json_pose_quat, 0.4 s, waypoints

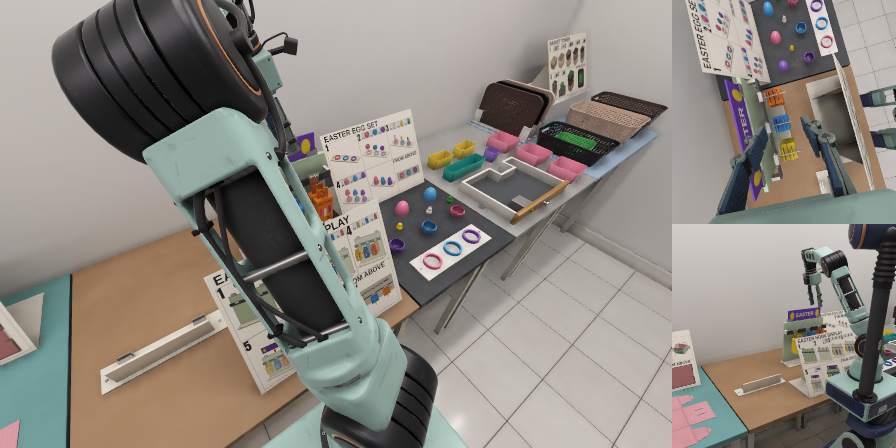R 537 -136 398, 0 -28 -96, -100 0 0, 60. Base. Camera -12 90 695, 60 -40 -70, -55 -83 0
{"arm": {"position": [0.537, -0.136, 0.398], "rotation": [0.099, 0.701, -0.699, 0.100], "gripper": 0.060}, "base": [0.000, 0.000, 0.000]}

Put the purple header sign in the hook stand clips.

{"done": true}
